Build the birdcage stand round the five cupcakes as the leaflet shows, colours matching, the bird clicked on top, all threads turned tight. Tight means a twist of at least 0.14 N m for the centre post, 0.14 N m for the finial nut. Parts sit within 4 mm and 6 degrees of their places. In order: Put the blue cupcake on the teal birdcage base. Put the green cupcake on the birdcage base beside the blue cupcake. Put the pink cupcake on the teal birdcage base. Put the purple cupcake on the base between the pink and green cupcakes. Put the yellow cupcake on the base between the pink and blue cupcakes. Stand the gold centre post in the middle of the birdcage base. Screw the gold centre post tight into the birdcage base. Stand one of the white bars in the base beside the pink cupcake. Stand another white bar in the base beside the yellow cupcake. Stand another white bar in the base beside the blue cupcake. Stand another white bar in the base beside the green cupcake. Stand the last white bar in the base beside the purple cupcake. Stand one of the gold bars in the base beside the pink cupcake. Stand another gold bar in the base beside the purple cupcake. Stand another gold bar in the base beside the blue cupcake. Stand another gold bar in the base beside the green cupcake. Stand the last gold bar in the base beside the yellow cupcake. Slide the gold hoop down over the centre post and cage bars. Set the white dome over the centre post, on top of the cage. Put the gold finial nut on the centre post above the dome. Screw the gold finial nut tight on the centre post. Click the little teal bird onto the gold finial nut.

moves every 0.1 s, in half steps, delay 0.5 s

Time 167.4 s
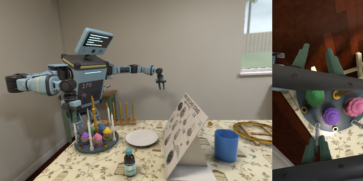C511 R403580450500600500589500455010e327519459 L572582666511599500577491437039e492519687

hold
hold
hold
hold
hold
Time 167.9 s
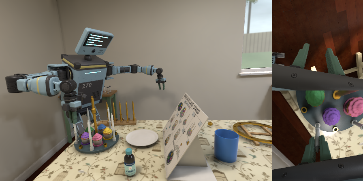C511 R403580450500600500589500455010e327519459 L572582666511599500577491437039e492519687

R500476500
R500450500
R502424501
R504414509500500500508
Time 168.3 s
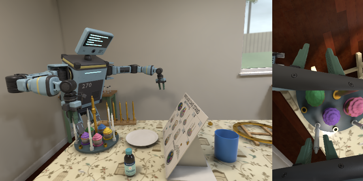C511 R403581450500600500589500455026e327519459 L572582666511599500577491437039e492519687

R518416531500502500500
R531432558500504500500e532474494
R543458580500508500500e547480492
R546484591502512501500e557484493
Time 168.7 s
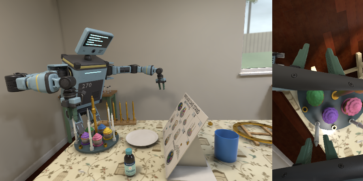C511 R403571450500600500589500455026e326516459 L572582666511599500577491437039e492519687

R549502594502512501500
R550508592500510500500
R551514595500510500500
R551512595501510498500
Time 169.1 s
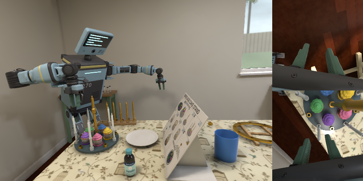C511 R408557459500600500588500453034e330513458 L571582665511599501577491437039e492519687

R549512594501510498500
R549512594500512500500e588494513
R549512594502512501500
R551514593503510499500
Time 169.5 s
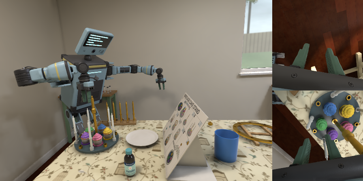C511 R420558482500600500584500445034e347511457 L572582665511599501577491437039e492519687

R547530589501510498500
R539546578500508500500
R525566548500506500500
R511576519e519536507
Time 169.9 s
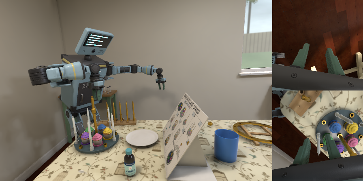C511 R429560499500600500579500439034e361510458 L572582665512599500577491437039e492519687

R503568504e501530498
R500550500
R500524500
hold
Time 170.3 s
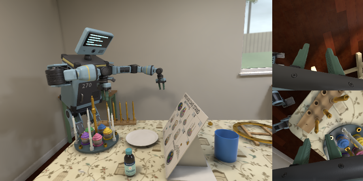C511 R439570518499600500575500434034e382515465 L572582666511599500577491437039e492519687

hold
hold
R499500497
R500502496500500500466
